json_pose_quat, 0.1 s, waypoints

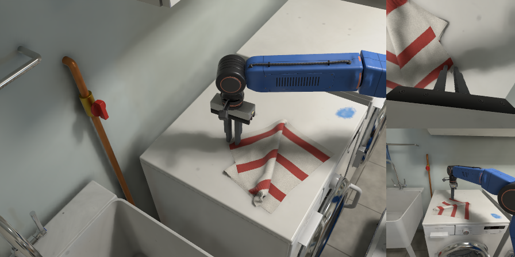R 934 280 13, 1 0 -100, 99 10 1, 20. Camera 494 956 939, 46 -51 -73, -81 -58 -10
{"arm": {"position": [0.934, 0.280, 0.013], "rotation": [0.002, 0.669, 0.743, 0.002], "gripper": 0.020}}

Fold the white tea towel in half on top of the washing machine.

{"arm": {"position": [0.927, 0.280, 0.010], "rotation": [0.001, 0.667, 0.745, -0.002], "gripper": 0.010}}
